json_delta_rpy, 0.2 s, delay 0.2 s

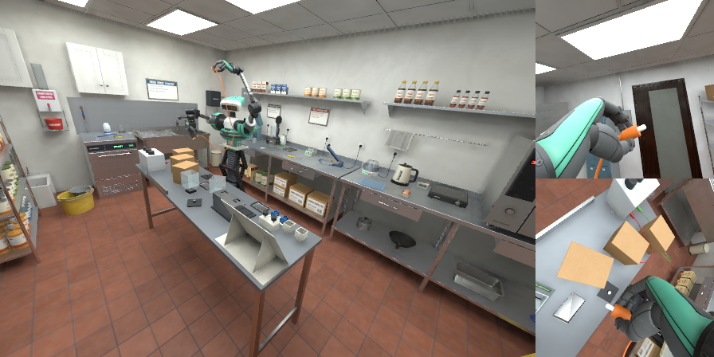R 479 9 1290, -12 54 -83, -17 -84 -52, 16, tips 15 30 124, 23 61 125, 6 61 125, -10 43 56, -22 41 51. L 377 168 1845, 74 -43 -52, -66 -28 -70, 16, tips 15 -31 124, 24 -61 125, 7 -62 125, -10 -43 56, -22 -42 51. Base. Camera 1564 1535 1679, -77 -50 -38, -57 81 9

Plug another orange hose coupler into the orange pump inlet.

{"right": {"position": {"x": 5.2, "y": -46.7, "z": 9.8}, "rotation": {"roll": -3.7, "pitch": -3.2, "yaw": 4.7}, "grip": 0.01}, "left": {"position": {"x": 5.1, "y": 6.3, "z": -18.4}, "rotation": {"roll": 1.1, "pitch": 3.7, "yaw": 0.5}, "grip": 0.01}}
